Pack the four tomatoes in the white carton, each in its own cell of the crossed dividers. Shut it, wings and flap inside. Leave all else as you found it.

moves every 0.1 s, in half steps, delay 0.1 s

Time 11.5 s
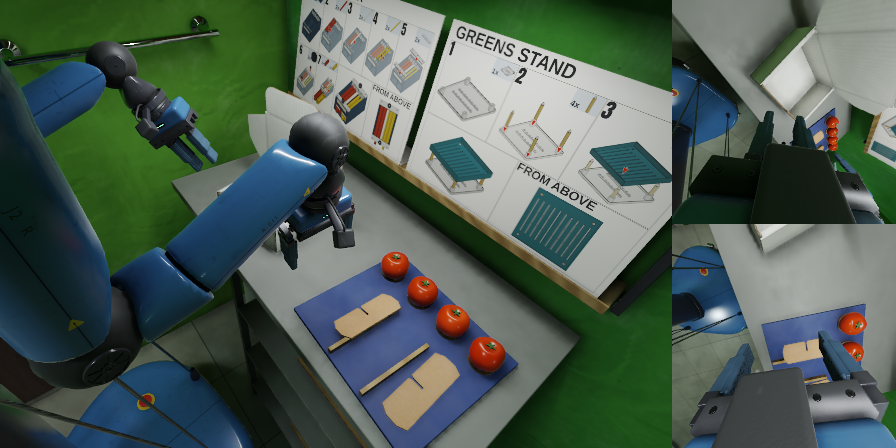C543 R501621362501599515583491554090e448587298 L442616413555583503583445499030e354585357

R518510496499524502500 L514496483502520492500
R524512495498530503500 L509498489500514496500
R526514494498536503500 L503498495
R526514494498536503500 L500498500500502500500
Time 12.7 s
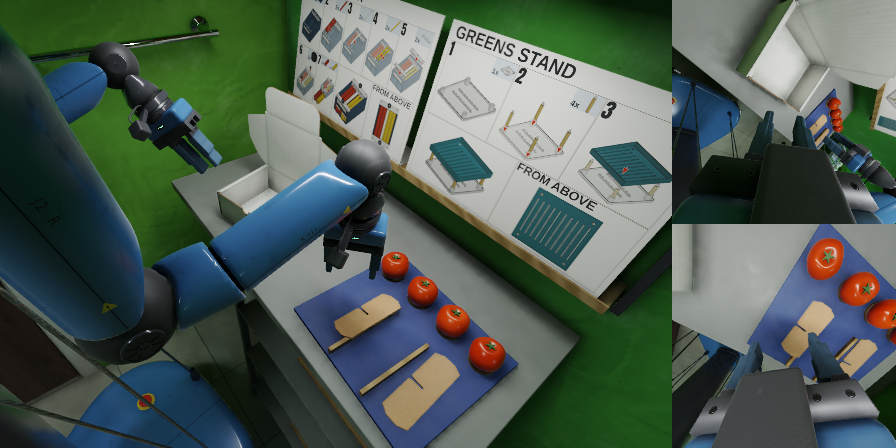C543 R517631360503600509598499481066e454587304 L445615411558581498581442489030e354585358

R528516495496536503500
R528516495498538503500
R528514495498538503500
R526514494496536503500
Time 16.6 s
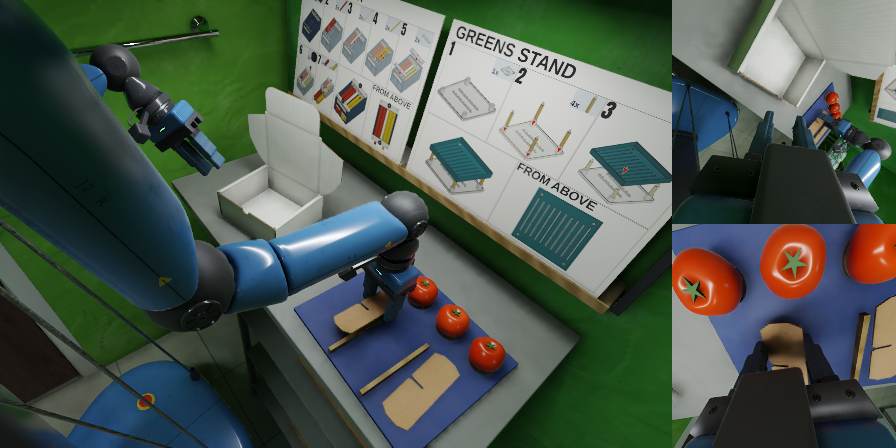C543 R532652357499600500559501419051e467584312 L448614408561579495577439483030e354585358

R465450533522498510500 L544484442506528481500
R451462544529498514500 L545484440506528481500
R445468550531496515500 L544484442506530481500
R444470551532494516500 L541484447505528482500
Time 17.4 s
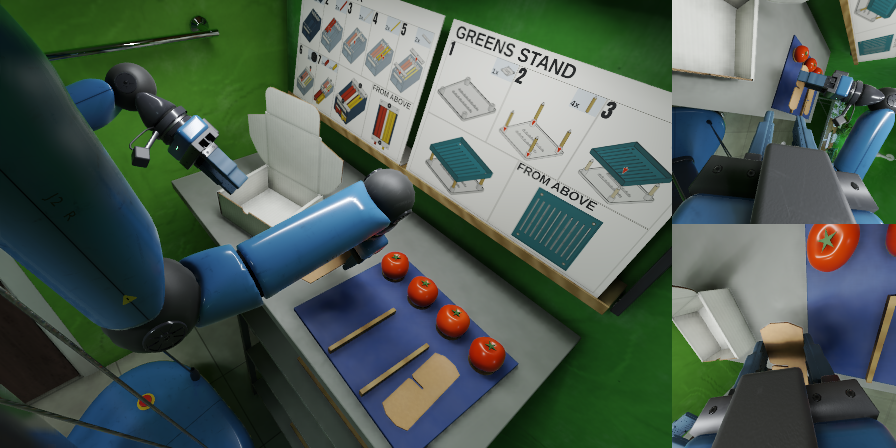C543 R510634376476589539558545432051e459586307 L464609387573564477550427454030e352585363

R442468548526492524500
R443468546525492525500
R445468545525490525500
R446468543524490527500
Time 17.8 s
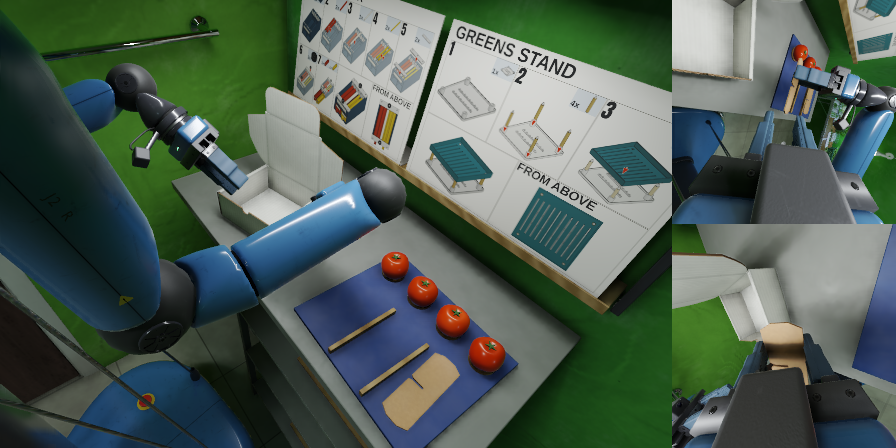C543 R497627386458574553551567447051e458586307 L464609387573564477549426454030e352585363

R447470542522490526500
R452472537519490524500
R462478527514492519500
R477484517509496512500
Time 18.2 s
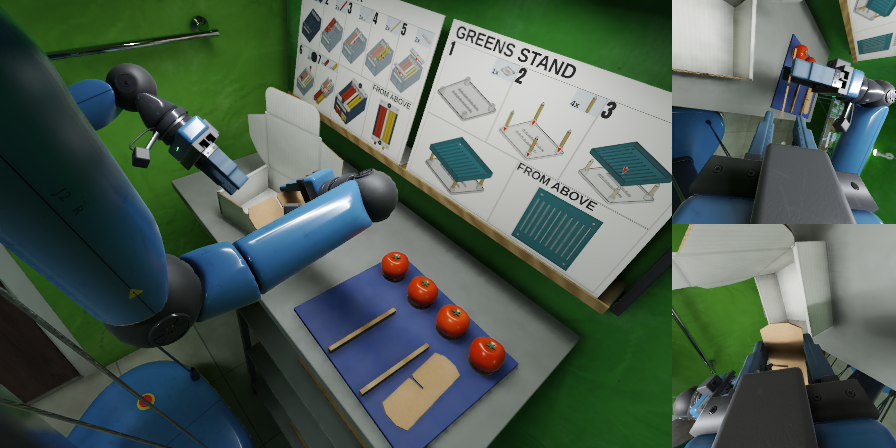C543 R486621395441556559540583462051e459586309 L464609387573564477549426454030e352585363

R489492508504498505500
hold
R500500500501500503500
hold
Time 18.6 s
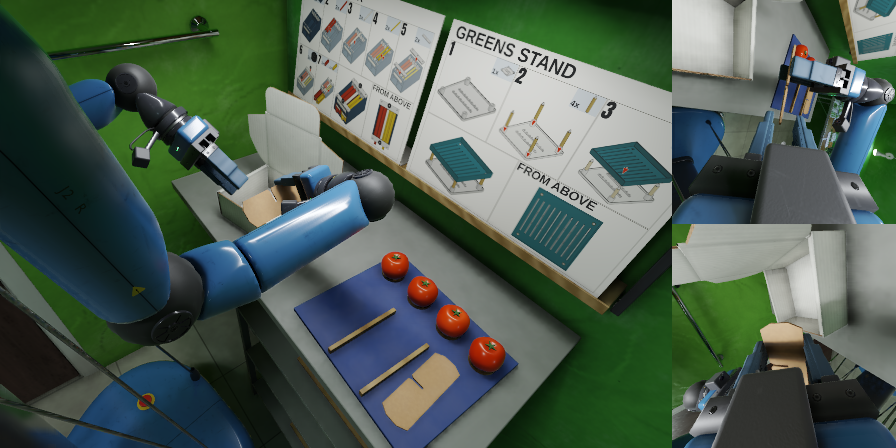C543 R484619396438551559537586465051e460586309 L464609387573564477549426454030e352585363

R500500500500500500500
L500500500500500500490
L508506498
L519514495
L522518494
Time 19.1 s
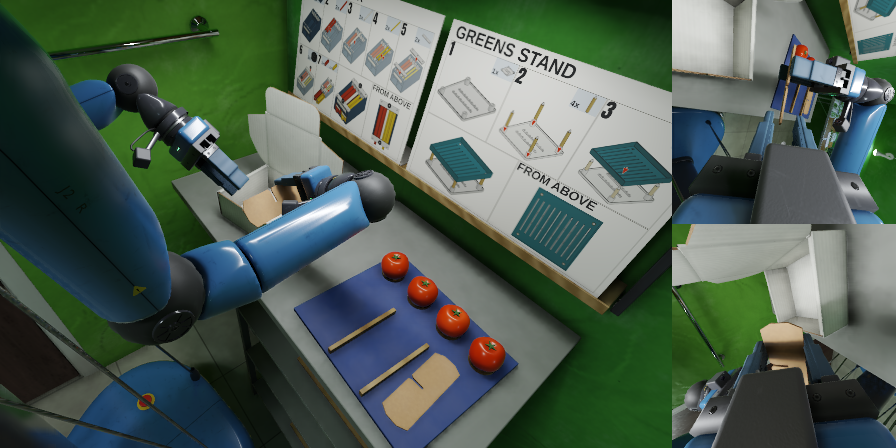C543 R484619397438551559537586465051e460586309 L465610387573564477549426454030e353585363

L521518496
L519516495502500501500
L517516494
L515512494
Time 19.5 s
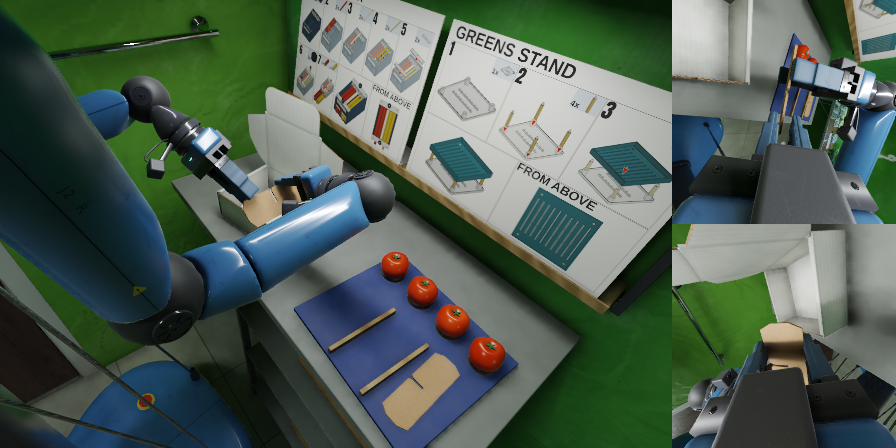C543 R484619397438551559537586465051e460586309 L470614386573564477550427453020e355586365

L512510495
L506506497
hold
hold
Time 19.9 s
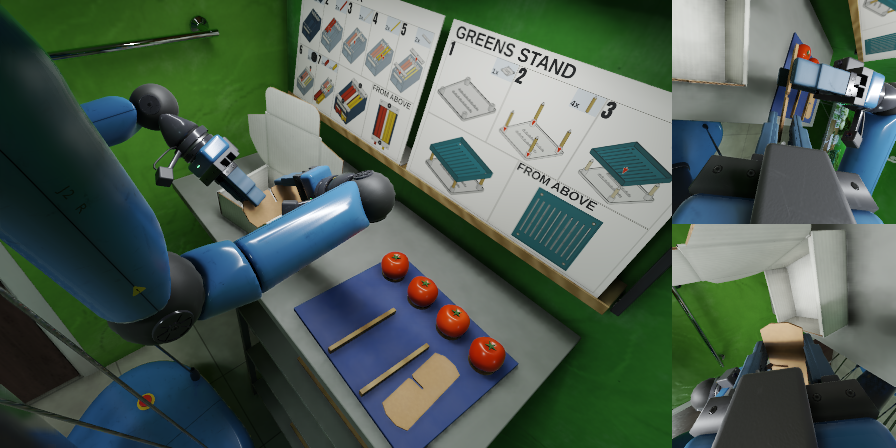C543 R484619397438551559537586465051e460586309 L472616385573564477550427453020e357586367

L500500500500502500480
hold
hold
hold
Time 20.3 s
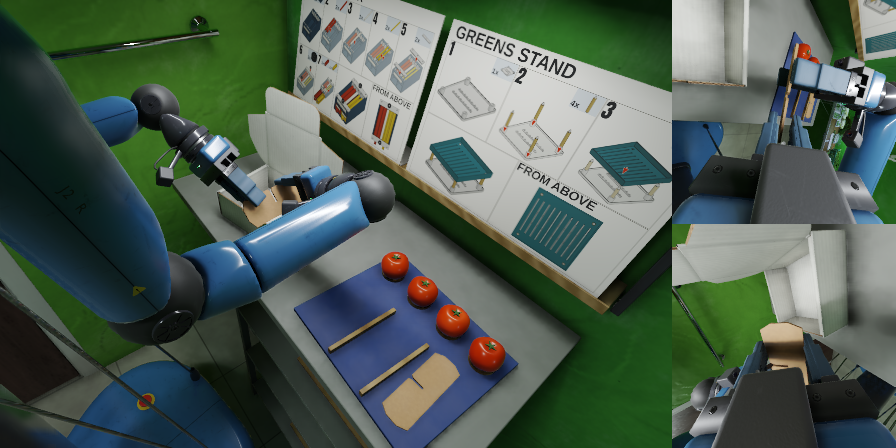C543 R484619397438551559537586465051e460586309 L472616385573564476549427453020e357586367

hold
hold
L500498500
L500498500500500500500
hold
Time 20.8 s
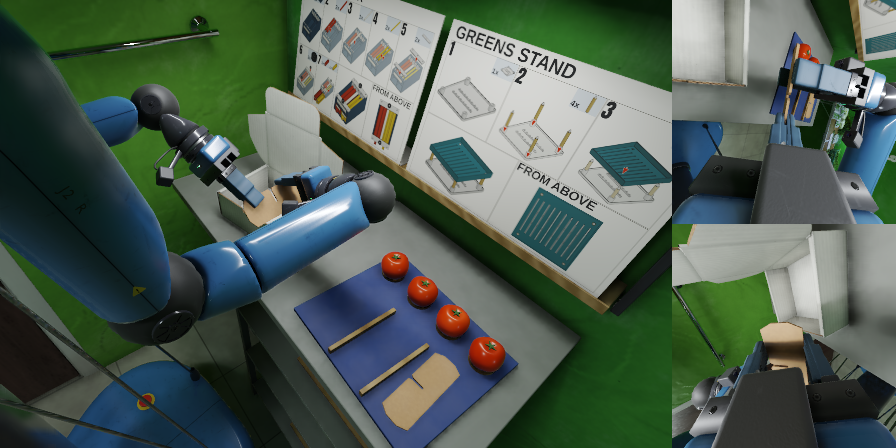C543 R484619397438550560536586465051e460586309 L472616385573564476550427453002e357586367

hold
hold
R500500500498500499514
hold
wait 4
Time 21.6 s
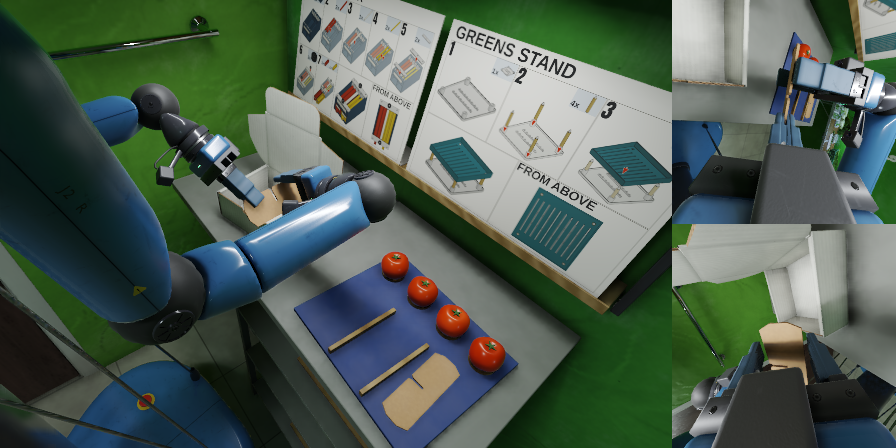C543 R484619397438551559537586465065e460586309 L473616385573564476549427453002e357586367

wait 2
R501498498
R511490488
R524484474498502499500
R536488460492510498500 L495502504505504498500
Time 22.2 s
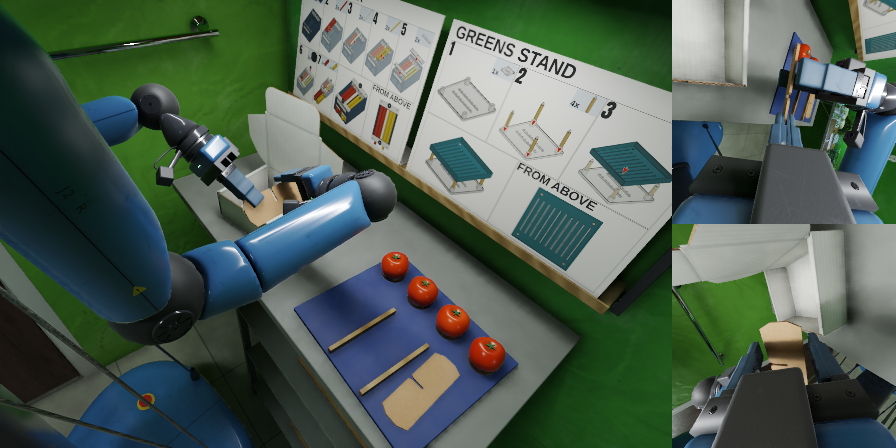C543 R485618395438551559537586464065e460586309 L472616385573564476550427453002e357586367

R543498448486520497500 L492504510511510497500
R542508445481526497500 L490506515515516497500
R537514450479528497500 L486508522521522496500
R536518451477528496500 L484510525524526495500
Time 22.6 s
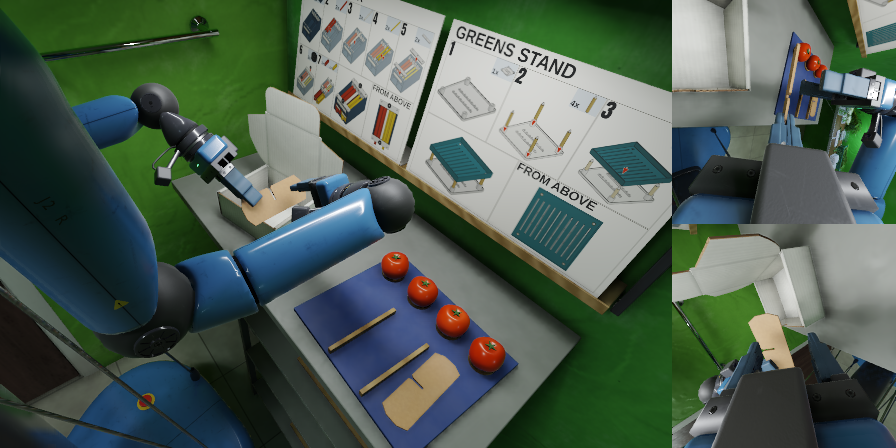C543 R495618384449560562532580449065e456587304 L471617387572565476543431442002e357586366

R536520451476528498500 L484512525524526495500
R537518450476528498500 L484512525524526495500
R537518450477528496500 L484510525524526493500
R535518449479530497500 L484510525524526493500
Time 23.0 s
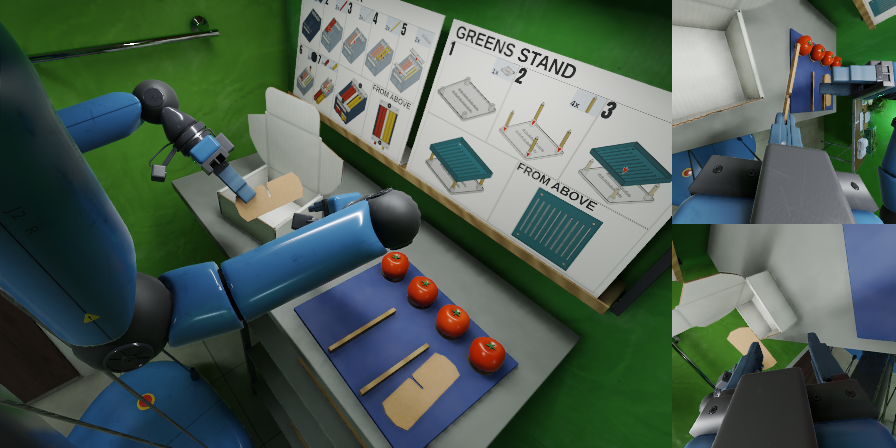C543 R502622374462570560521570432065e454587302 L467620392570567473529440425002e359586365

R535516449478530499500 L484510525523526492500
R536518447478528499500 L484510525523528492500
R535518449478528499500 L484512525523528492500
R535518449478530499500 L485510524521528491500
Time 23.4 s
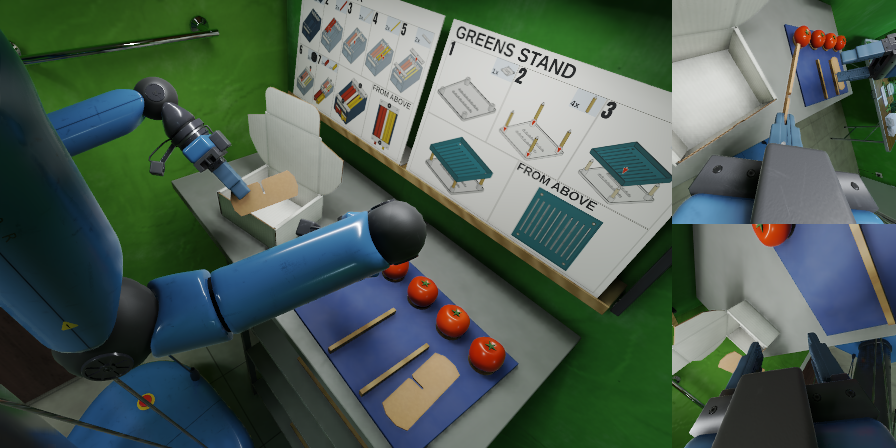C543 R511626362477581554505557418065e451587301 L463622398568568471508454411002e361586366

R536516447479530500500 L485510524521528491500
R535516446478530502500 L484510525521528491500
R534516448478530502500 L484510525522526489500
R535516446479530500500 L484510525520526488500
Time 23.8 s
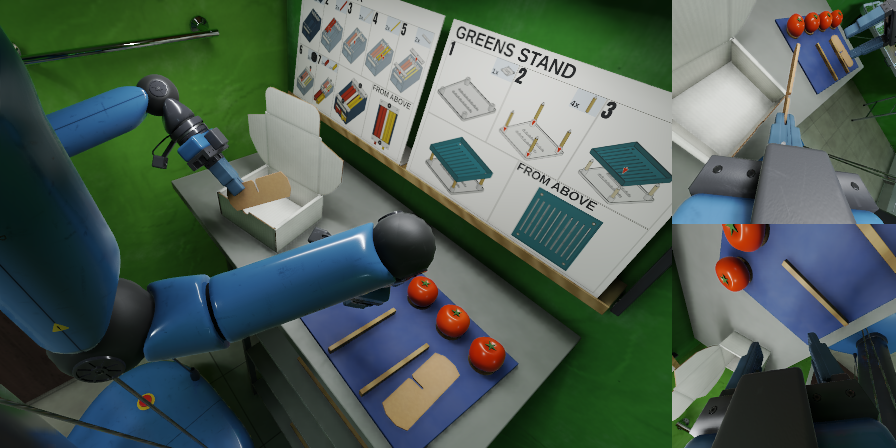C543 R520630349489590543482540410065e451587300 L459624404566568468482472406002e364587367

R535516446479530500500 L484510525520528488500
R535516446478530502500 L484510525518528487500
R533516445478530502500 L485510524518528487500
R534516443478530502500 L485510524519528486500
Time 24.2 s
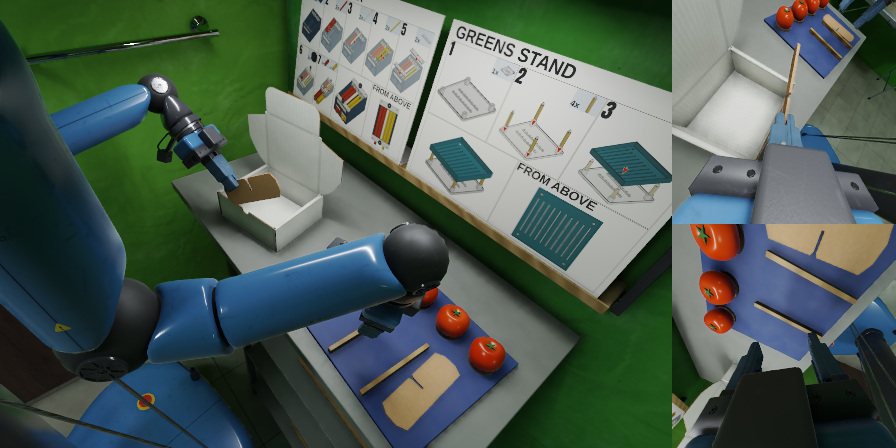C543 R528634337497596529461526412065e453587301 L455627410565567464460489409002e367587369

R533514445478530502500 L485508524518528485500
R534514443478530502500 L485508524517528486500
R532514442478530502500 L486508522516526488500
R531514444478530502500 L489508517512518491500
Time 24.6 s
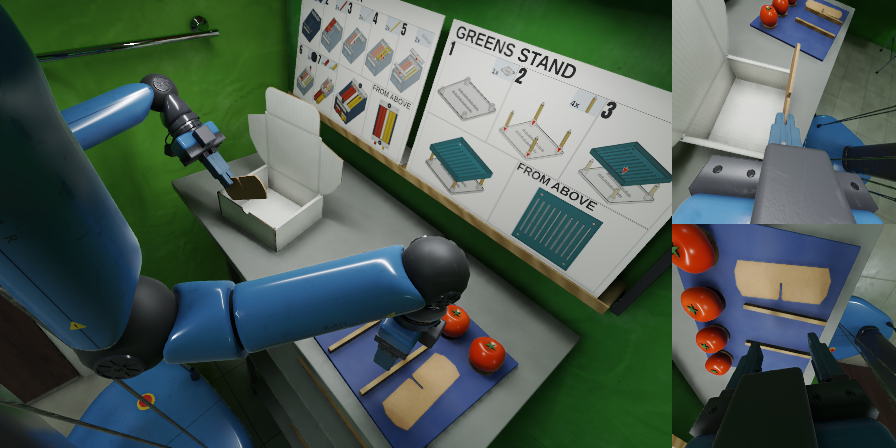C543 R535637326501599516443513419065e457587301 L452629414564565460443505418002e369587372

R528514449480528503500 L491506511508512493500
R521510462485520503500
R515506474490516501500
R508502486496524500500
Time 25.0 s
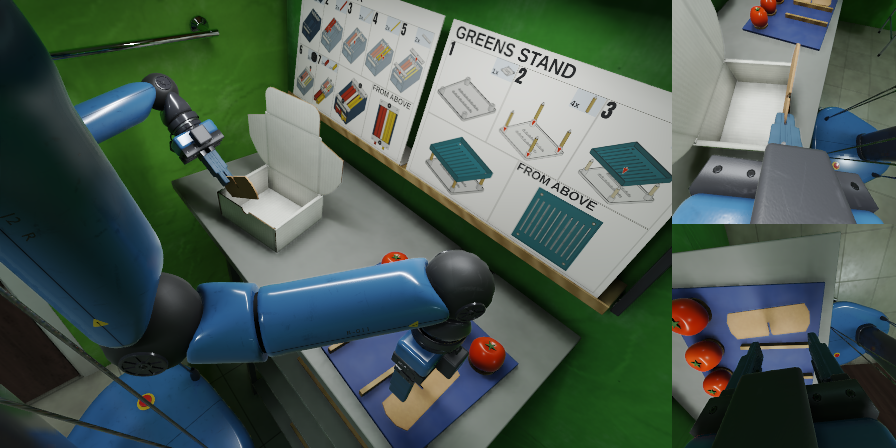C543 R541640316500600501427501431065e462586302 L450630417563565457436513424002e370587374

R502500497498536499500
R499498502500556500500
R499498502500572500500
R500500500501578498500
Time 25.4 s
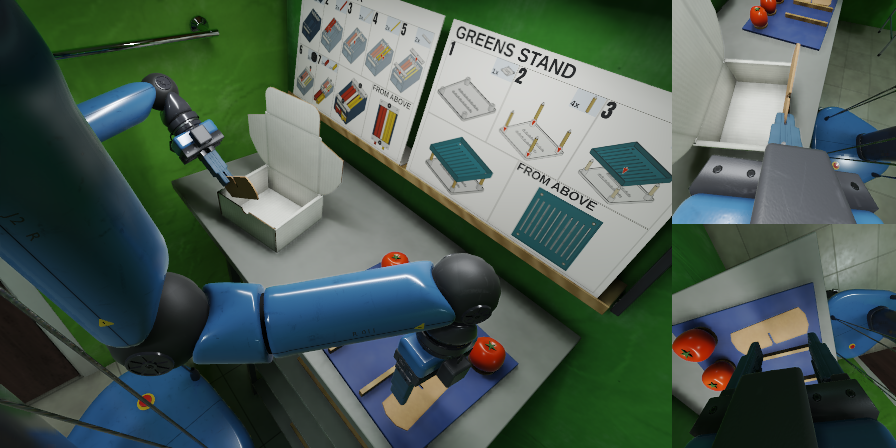C543 R542640314500600499407500462065e463586302 L450630417563565458436513424002e370587374

R500500500501578498500
R500500500500578500500
R500500500500580500500
R500500500501580498500
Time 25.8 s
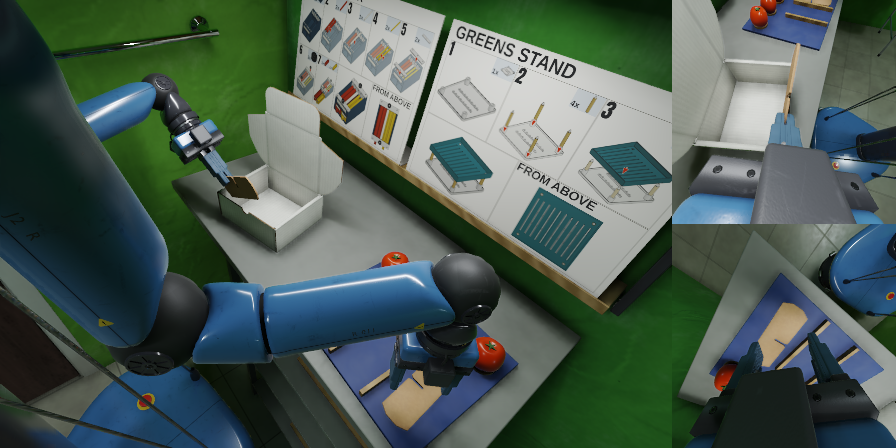C543 R543640314500600499402500522065e463586302 L450630417563565458436513424002e370587374

R498500499501576498500
R498498499500564500500
R500498500500550500500
R502500501500528500500
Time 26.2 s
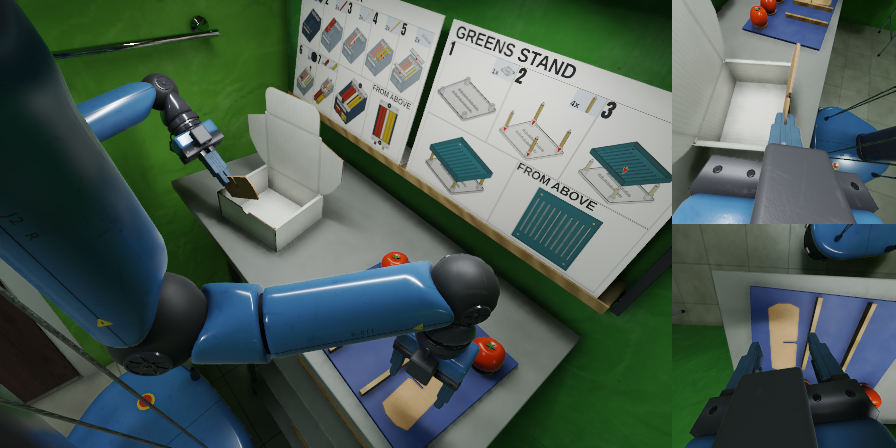C543 R542640314501600499427501569065e463586302 L450630417563565458436513424002e370587374

hold
hold
R498498499500500500500
hold
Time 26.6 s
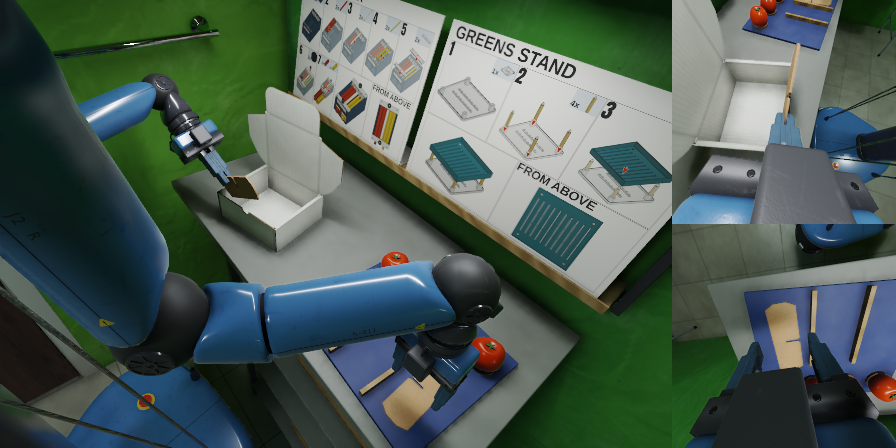C543 R543640314500600499433501574065e463586302 L450630417563565458436513424002e370587374

R500502500
R500518500
R500534500
R500548500503502499500
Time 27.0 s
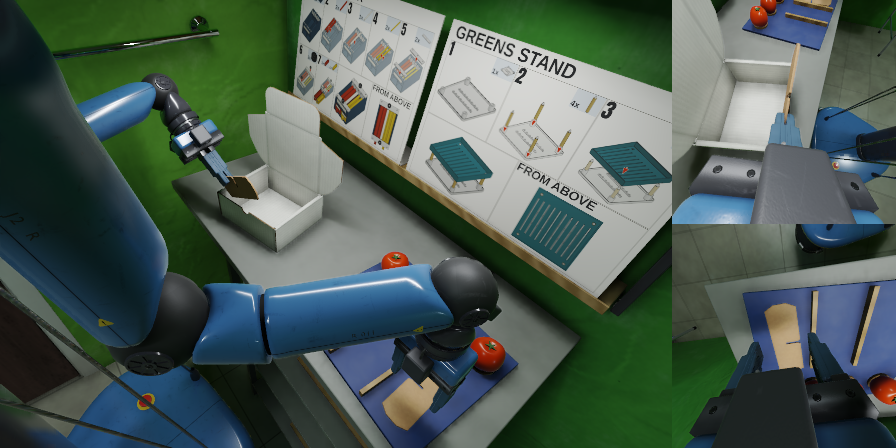C543 R542643314500600499433501574065e463586302 L450630417563565458436513424002e370587374

R502554501
R500546500
R500532500
R500522500
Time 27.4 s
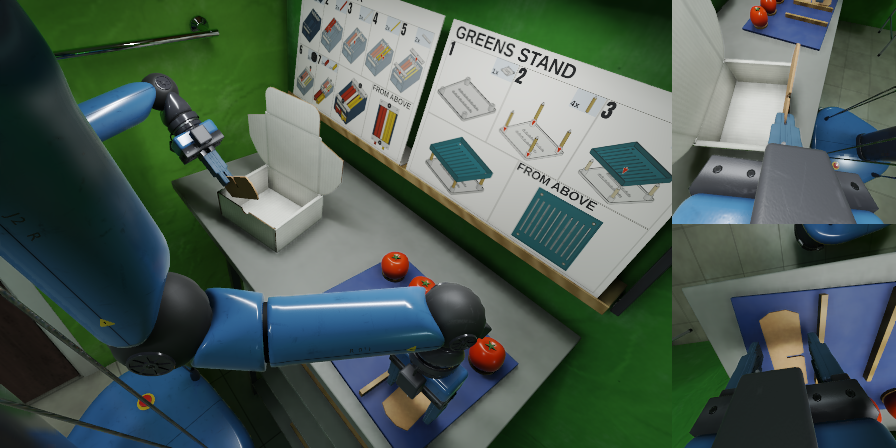C543 R543654314500600500434500575065e464586302 L450630417563565458436513424002e370587374

R500516500
R500510500
hold
R500502500502500501485
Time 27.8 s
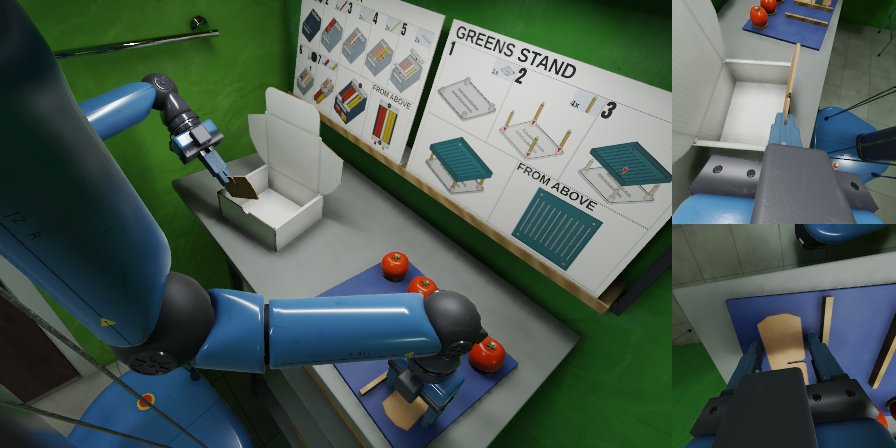C543 R543656314501600500434500575065e464586302 L450630417563565458436513424002e370587374

hold
R500504500500500500500
hold
hold
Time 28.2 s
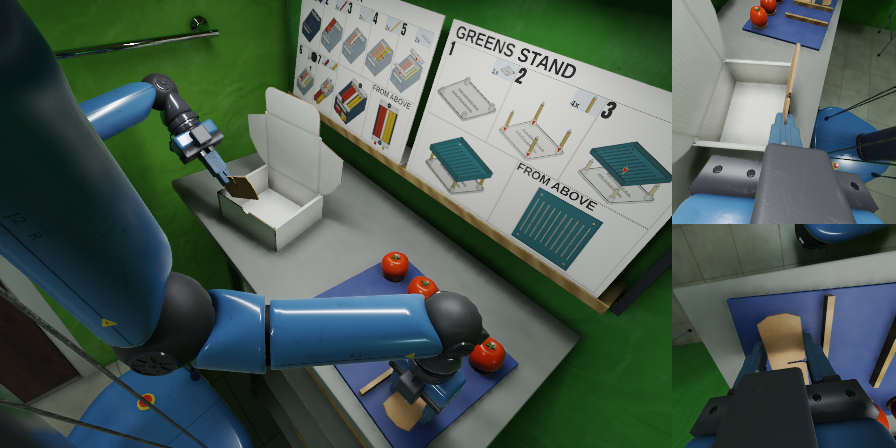C543 R543656314501600501434500575053e464586302 L450630417563565458436513424002e370587374

hold
R497502501500500500496
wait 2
R497482501
R496462503502498501500
R494450510503492499500
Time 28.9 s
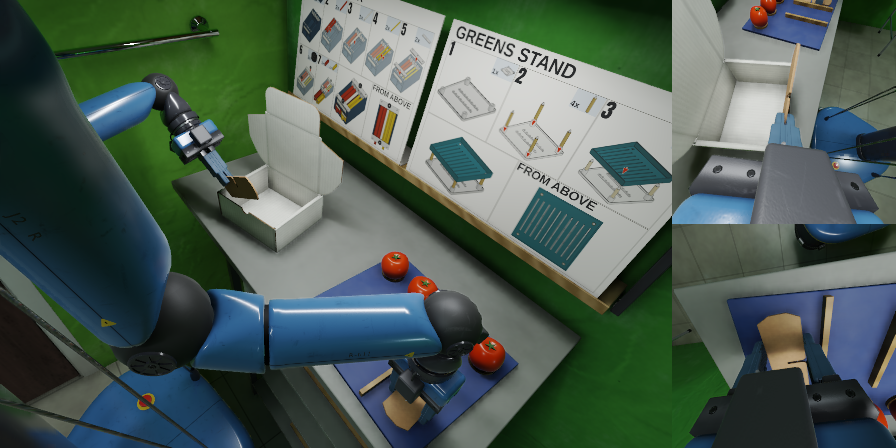C543 R543654314501600501434500575053e463586302 L450630417563565458436513424002e370587374

R488448518505484496500
R480458528508474493500
R475470537510468494500
R474478538511466492500
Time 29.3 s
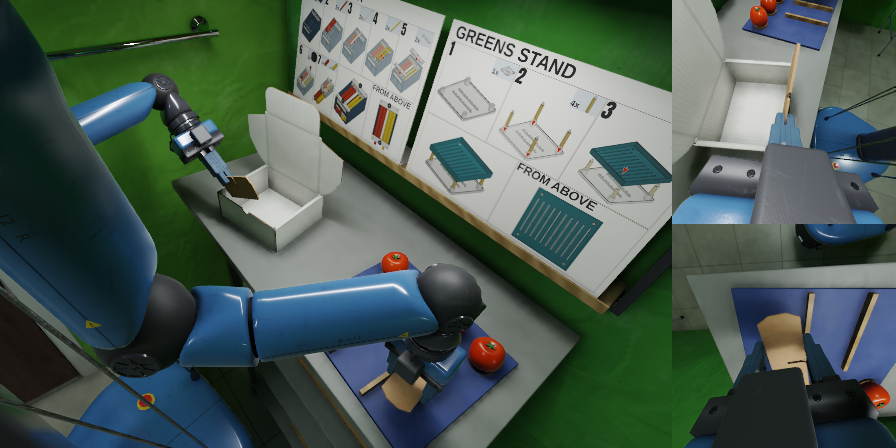C543 R540645318503600505425499566053e459586302 L450630417563565458436513424002e370587374

R473482540511464492500
R473484540511464492500
R473484540511466492500
R471482539511466492500
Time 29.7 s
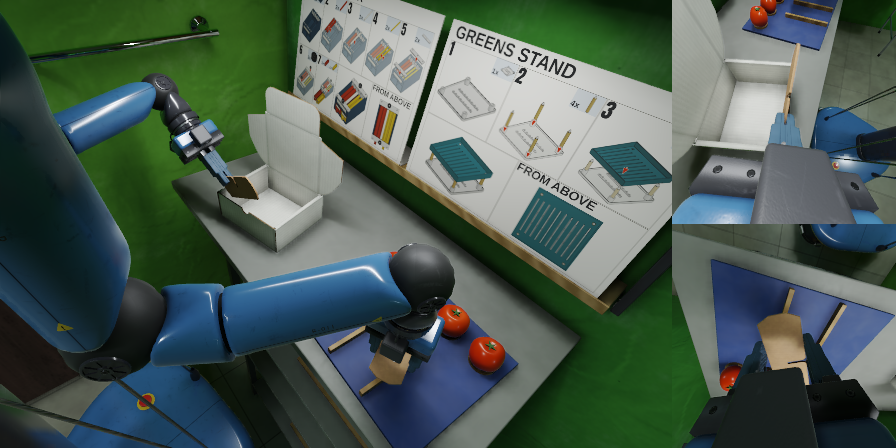C543 R534640327506599514410500543053e452587301 L450630417563565458436513424002e370587374

R471482539511464492500
R471484539513464493500
R473482540514466492500
R473482540512466491500
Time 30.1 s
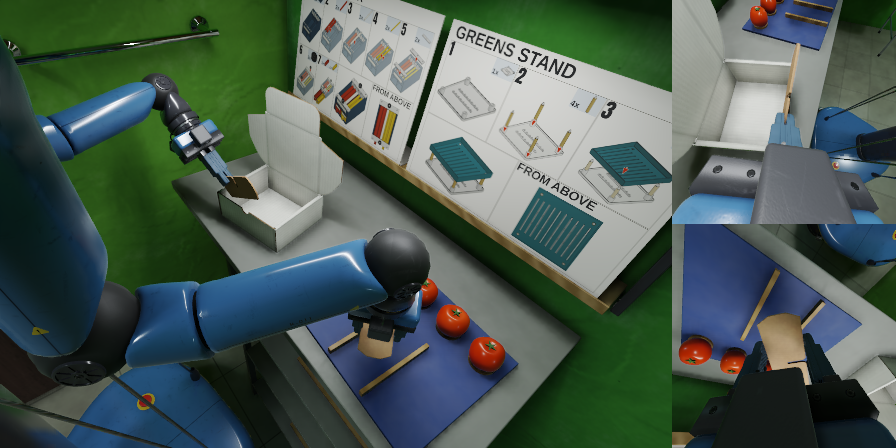C543 R527636335507597525402502517053e447587299 L450630417563565458436513424002e370587374

R474482538512466491500
R471484539511466492500
R471482539511466492500
R471482539512466491500
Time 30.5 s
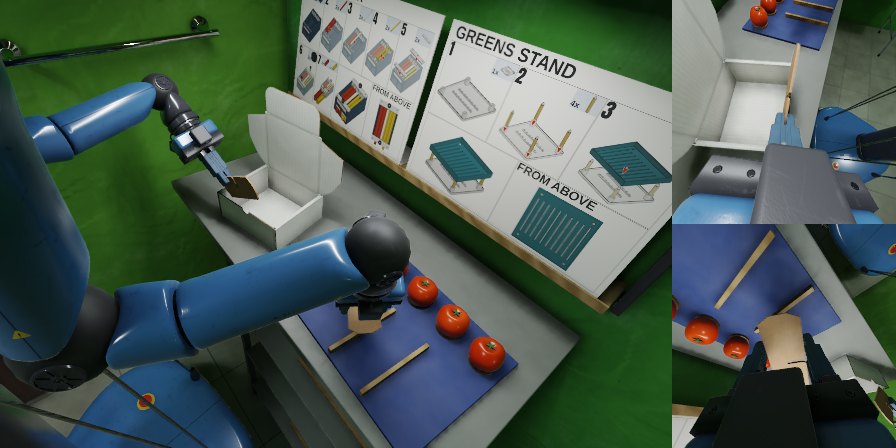C543 R521632344505594535401509491053e443587298 L450630417563565458436513424002e370587374

R472482537513466489500
R471482536512466491500
R471482536512466491500
R471484539513466489500
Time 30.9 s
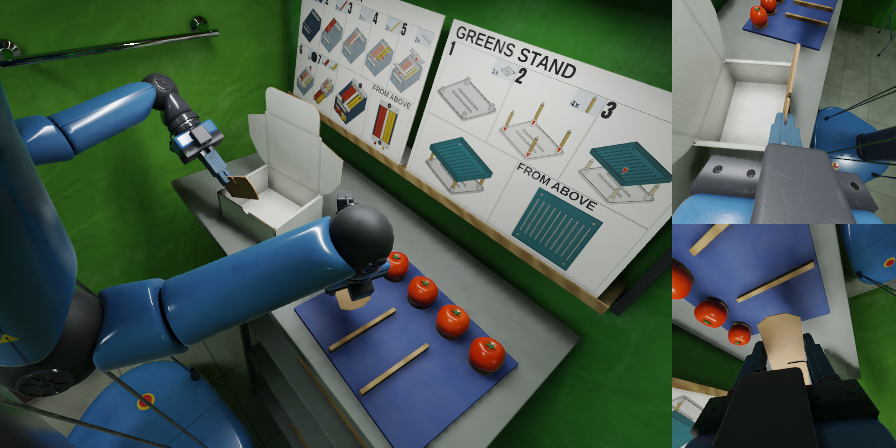C543 R514628352502590544408518467053e440586296 L450630417563565458436513424002e370587374

R471482539513466489500
R471482536512466491500
R471482536512468491500
R472482537513468489500
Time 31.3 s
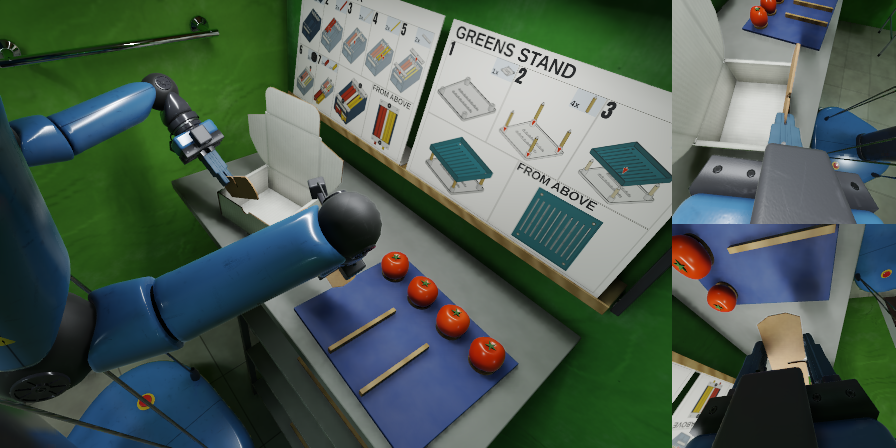C543 R507625361496585552421529446053e439586295 L450630417563565458436513424002e370587374

R471482536513466489500
R470482538513466489500
R471482536516468488500
R471482536516468488500
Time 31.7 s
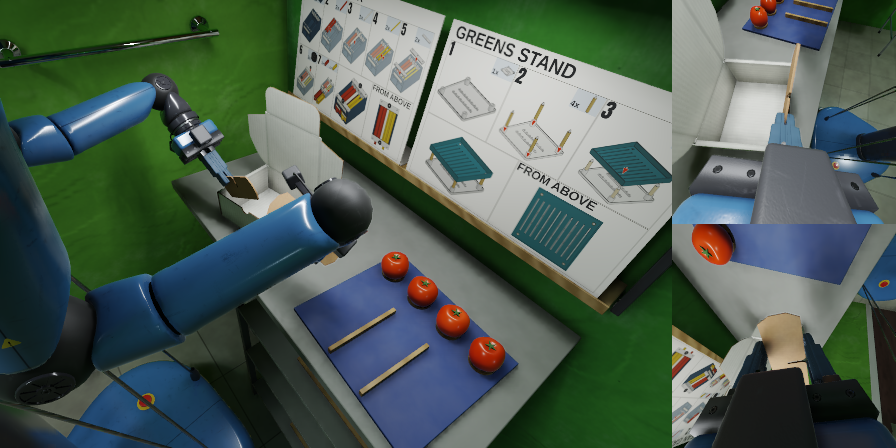C543 R501621369488580559441542431053e440586294 L450630417563565458436513424002e370587374

R470480538515468490500
R471480536515468490500
R469482535516468488500
R468482537517468489500
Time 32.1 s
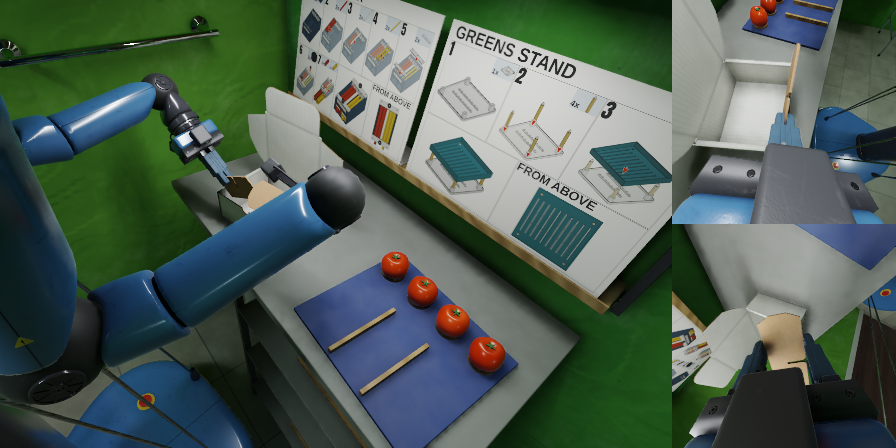C543 R494616377480574564463554425053e441586294 L450630417563565458436513424002e370587374

R470480538517468489500
R471480536518470487500
R469480535518470487500
R468480537519470490500
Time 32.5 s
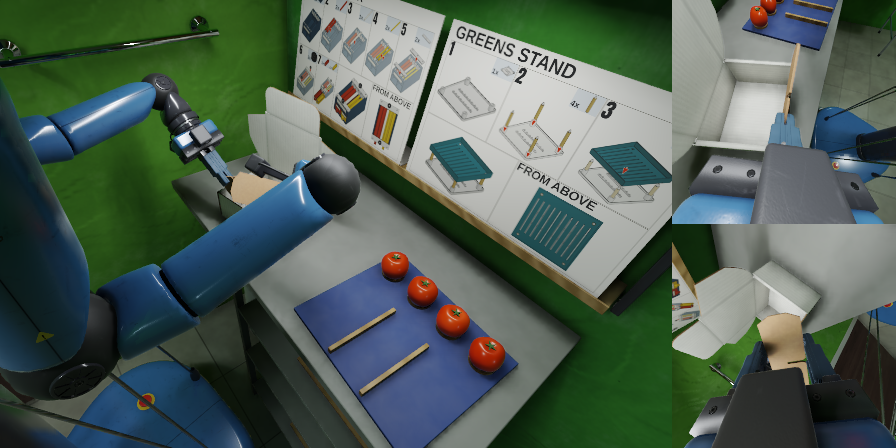C543 R487612386470568567487567427053e444587295 L450630417563565458436513424002e370587374

R468480537519470490500
R469482535519470490500
R469480535520470488500
R469480535520470488500
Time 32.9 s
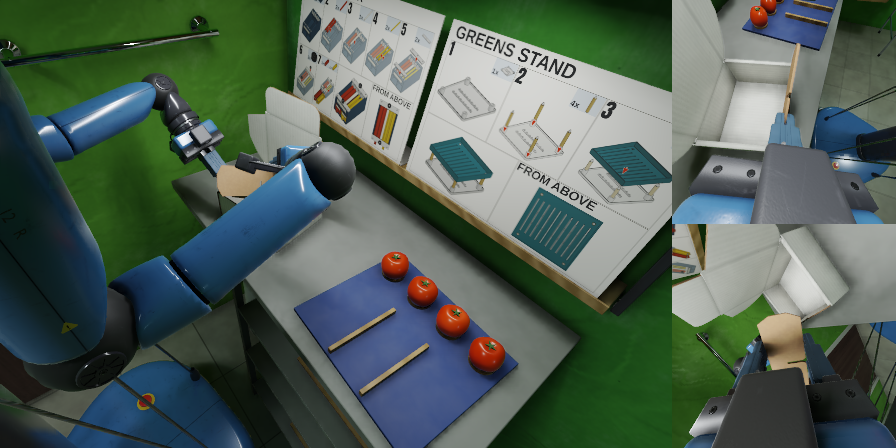C543 R479608394459560569509577437053e447587298 L450630417563565458436513424002e370587374

R469480535519470490500
R469482535519470490500
R469482535520472488500 L503498499
R470480534519472490500 L510486490
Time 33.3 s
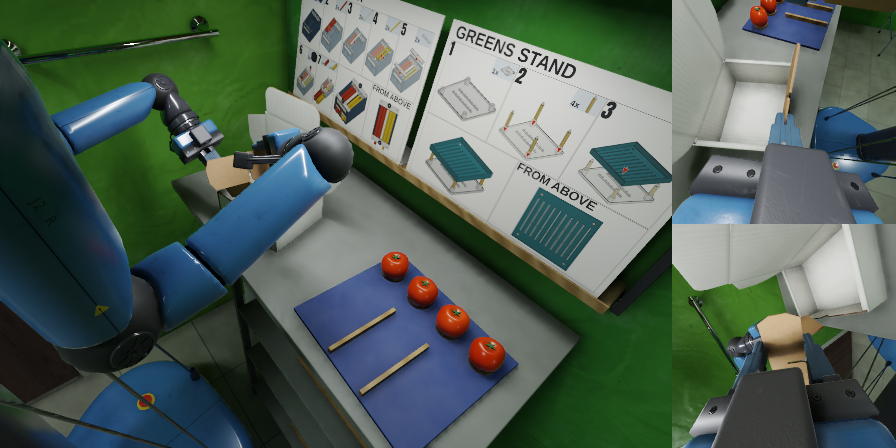C543 R472604402448554567529584455053e452587303 L450630417563565458436513424002e370587374

R472482530519474490500 L521472475
R477486521514480492500 L534458459
R485490515509486496500 L542448453
R493494508505492498500 L535454458
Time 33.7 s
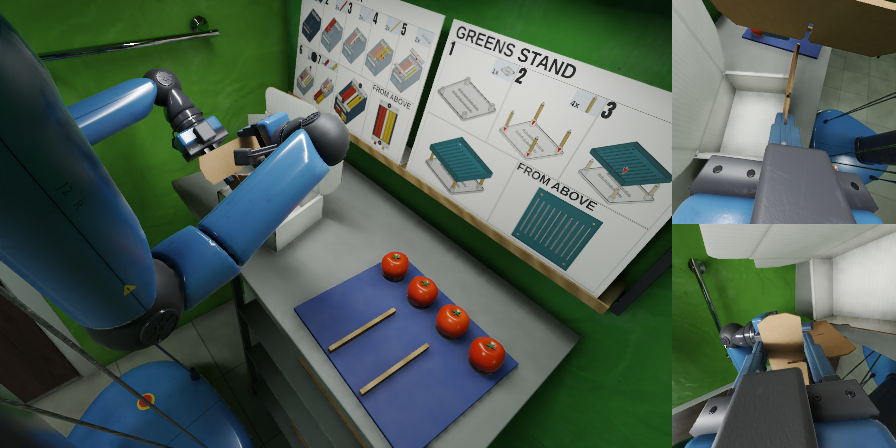C543 R466600408439549563542587473053e455586308 L455624412563565458436513424002e370587373

R499498502 L524468470
L512484486
hold
hold
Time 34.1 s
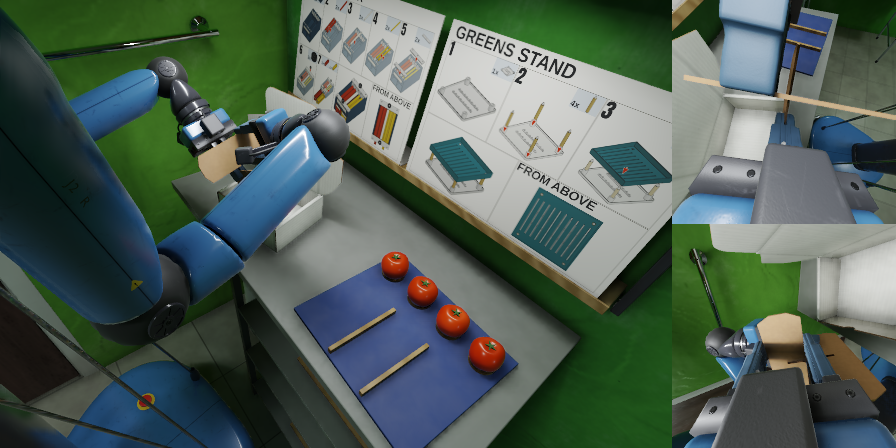C543 R465600409437548562544587477053e456586309 L461617405563565458436513424002e369587372

hold
R506508497498500499500
R511516492
R511518492
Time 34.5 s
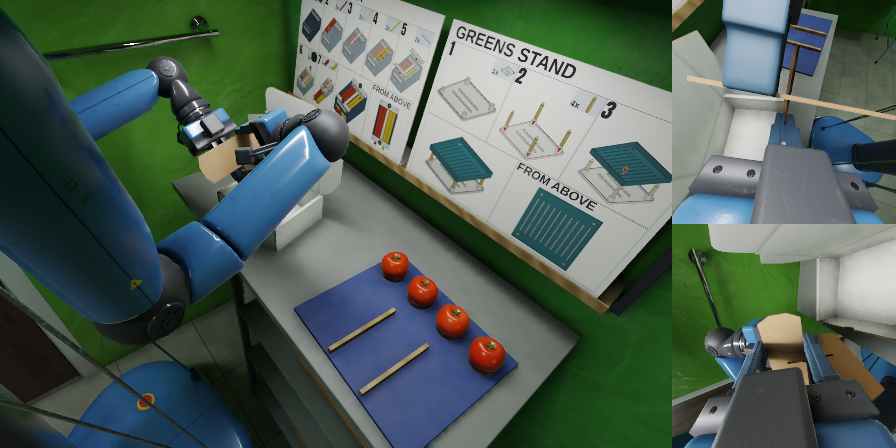C543 R465600409438548561544587476053e456586309 L461617405563565458436513424002e369587372

R509518496
R509520496
R511522492
R515528490
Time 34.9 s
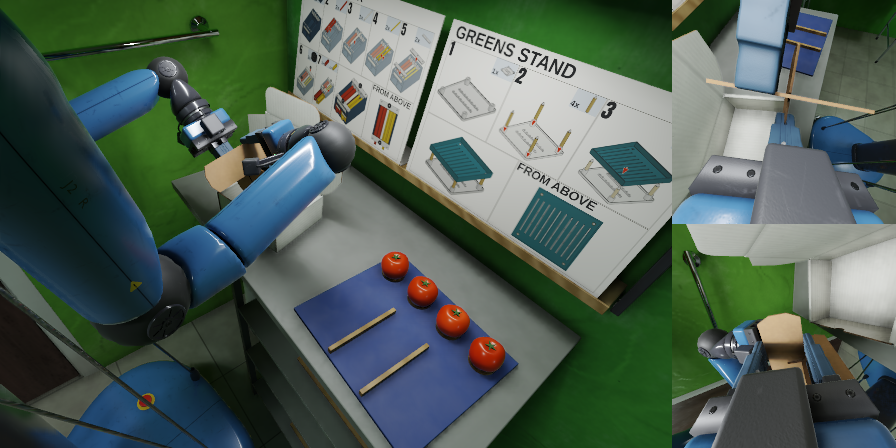C543 R467604408437548561543587476053e456586309 L461617405563565458436513424002e369587372

R517532491
R517530491499498497500
R516526493
R513522493
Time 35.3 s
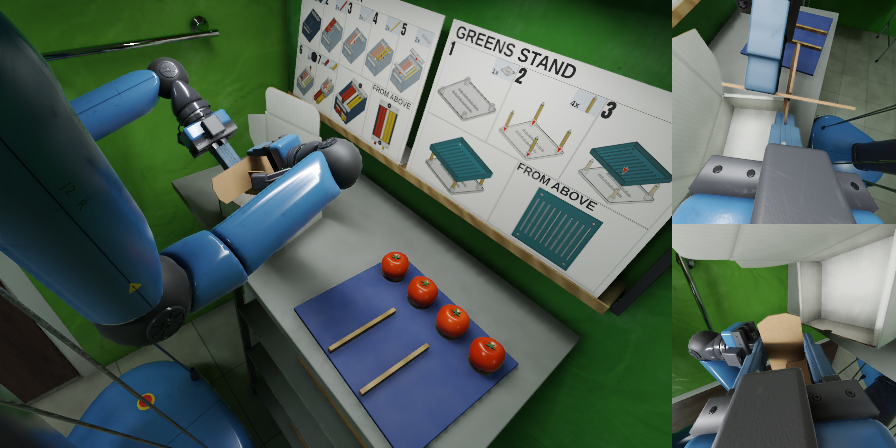C543 R471611406437548561543587477053e457586309 L461617405563566458436513424002e369587372

R510518494 L497496501
hold
hold
hold
